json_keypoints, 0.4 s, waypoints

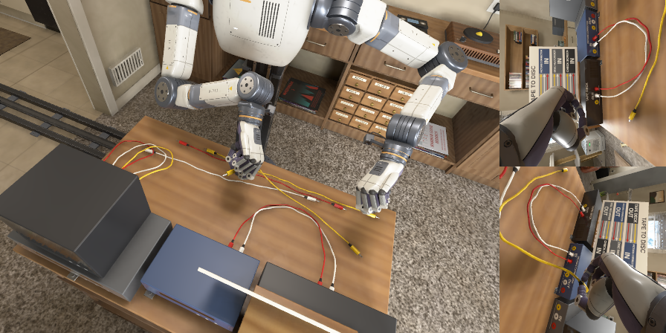R 495 73 972, 48 -45 -75, 59 80 -11, 2, tips 18 34 106, 19 57 107, 6 45 63, -10 43 55, -22 42 50. L 483 447 971, 51 43 -75, -67 75 -3, 0, tips 17 -40 106, 19 -51 107, 6 -44 68, -10 -41 60, -21 -40 55. Camera 916 187 1572, -60 -10 -79, -30 95 10
{"right": {"points": [436.8, 127.0, 1061.9, 488.1, 63.7, 973.1, 501.0, 81.3, 970.7], "thumb": [17.6, 34.2, 106.2], "index": [18.5, 56.7, 107.4], "middle": [6.3, 45.5, 62.5], "ring": [-10.1, 42.9, 55.5], "little": [-21.9, 41.5, 50.5]}, "left": {"points": [421.8, 395.7, 1061.1, 476.2, 454.4, 971.1, 489.5, 439.4, 971.6], "thumb": [17.1, -39.6, 105.9], "index": [19.4, -51.4, 107.4], "middle": [6.0, -43.6, 68.0], "ring": [-9.6, -41.1, 60.3], "little": [-21.0, -40.4, 54.5]}}

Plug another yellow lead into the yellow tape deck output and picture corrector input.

{"right": {"points": [436.3, 125.5, 1047.5, 489.0, 63.9, 958.5, 500.5, 80.1, 956.3], "thumb": [17.7, 40.5, 102.7], "index": [19.5, 50.7, 103.7], "middle": [6.3, 45.6, 62.5], "ring": [-10.6, 42.5, 56.0], "little": [-20.7, 39.8, 51.8]}, "left": {"points": [422.8, 394.1, 1047.2, 476.2, 453.6, 957.2, 489.8, 438.9, 957.8], "thumb": [17.3, -41.4, 105.2], "index": [19.6, -49.6, 106.8], "middle": [5.9, -43.6, 68.2], "ring": [-9.8, -40.5, 61.4], "little": [-20.7, -40.4, 54.4]}}
